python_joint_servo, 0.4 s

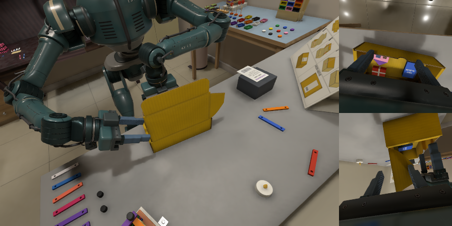R joints 61 39 -59 78 117 -64 -67, 549 -88 834, 5 86 -50, -100 4 -3, 60. L joints 77 17 -82 93 77 -95 73, 443 16 780, 1 0 -100, 3 100 0, 100. Torso joints 254. Base. Camera 872 -85 1198, -67 18 -72, 40 91 -14
right.servo_j([1.061, 0.674, -1.027, 1.358, 2.049, -1.116, -1.169])
right.gripper.move(0.060)
left.servo_j([1.345, 0.293, -1.424, 1.627, 1.351, -1.659, 1.274])
left.gripper.move(0.100)
torso.move(0.254)
base.move(0.000, 0.000, 0.000)

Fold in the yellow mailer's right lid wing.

right.servo_j([1.072, 0.626, -1.042, 1.357, 2.015, -1.090, -1.126])
right.gripper.move(0.017)
left.servo_j([1.325, 0.295, -1.438, 1.618, 1.339, -1.639, 1.266])
torso.move(0.253)
